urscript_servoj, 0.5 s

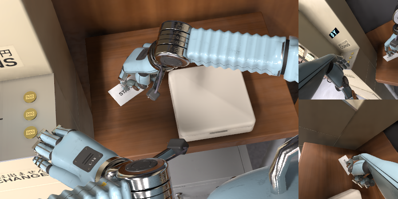R joints 20 55 -26 93 43 -66 23, 492 -347 49, -40 -11 -91, 92 0 -40, 0, tips 35 119 86, 32 167 127, 6 63 69, -9 58 62, -21 58 57. L joints 90 24 -93 122 37 -98 121, 425 -79 220, 0 0 -100, -100 0 0, 108, tips 16 -23 126, 25 -155 127, 6 -155 127, -11 -156 122, -28 -156 103. Torso joints 465. Camera 132 60 952, 33 -37 -87, -80 -60 -5
servoj([0.3553, 0.9628, -0.4625, 1.6230, 0.7441, -1.1442, 0.4043]) # right
rq_move(255) # right
set_thumb([0.035, 0.119, 0.086]) # right
set_index([0.032, 0.167, 0.127]) # right
set_middle([0.006, 0.063, 0.069]) # right
set_ring([-0.009, 0.058, 0.062]) # right
set_little([-0.021, 0.058, 0.057]) # right
servoj([1.5795, 0.4127, -1.6234, 2.1327, 0.6484, -1.7097, 2.1200]) # left
rq_move(0) # left
set_thumb([0.016, -0.023, 0.126]) # left
set_index([0.025, -0.155, 0.127]) # left
set_middle([0.006, -0.155, 0.127]) # left
set_ring([-0.011, -0.156, 0.122]) # left
set_little([-0.028, -0.156, 0.103]) # left
set_torso([0.465])

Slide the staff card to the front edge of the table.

servoj([0.2760, 0.9710, -0.4708, 1.7898, 0.6866, -1.1911, 0.4899]) # right
set_thumb([0.035, 0.120, 0.085]) # right
set_index([0.032, 0.167, 0.128]) # right
set_ring([-0.010, 0.058, 0.063]) # right
set_little([-0.021, 0.058, 0.056]) # right
